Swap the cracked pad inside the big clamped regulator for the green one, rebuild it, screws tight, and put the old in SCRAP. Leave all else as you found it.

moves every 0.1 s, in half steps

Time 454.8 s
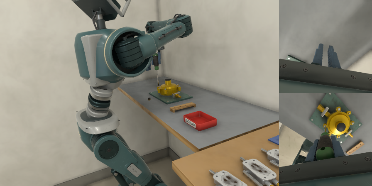C517 R523542545500600498596499473032e551492477 L511561615500600500572500570014e436509606

R503506500500508500500
R500506500500548497500e499490498
R500504500500592497500
R500504500502612499500
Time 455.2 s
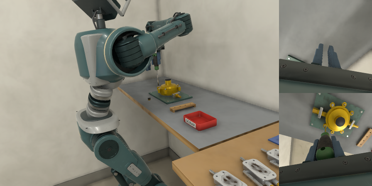C517 R523542545500600498575498434032e551490477 L511561615500600500572500570014e436509606

R503504500500616500500
R501504502500618500500
R500504500500616500500e496480495
R500502500502616499500
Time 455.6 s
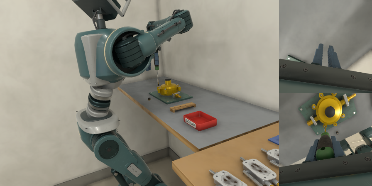C517 R523542545498600499499499400032e550487476 L511561615500600500572500570014e436509606

R500502500502616499500
R500502500500616500500
R500502500500614500500
R498502501500614500500
